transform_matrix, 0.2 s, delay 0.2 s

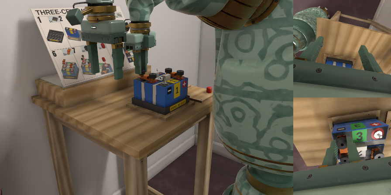R 432 47 133, 0 0 -100, 9 -100 0, 21. L 354 255 184, -1 0 -100, 100 0 -1, 80. Base. Camera -107 615 336, 63 -69 -36, -74 -67 -2
right matrix: 0.996 0.087 0.005 0.432 0.087 -0.996 -0.001 0.047 0.005 0.001 -1.000 0.133; gripper: 0.021
left matrix: 0.004 1.000 -0.009 0.354 1.000 -0.004 0.001 0.255 0.001 -0.009 -1.000 0.184; gripper: 0.080
base: 0.000 0.000 0.000

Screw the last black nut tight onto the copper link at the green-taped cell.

right matrix: 0.909 -0.416 0.002 0.433 -0.416 -0.909 -0.002 0.047 0.003 0.001 -1.000 0.132; gripper: 0.000
left matrix: 0.004 1.000 -0.009 0.355 1.000 -0.004 0.001 0.255 0.001 -0.009 -1.000 0.184
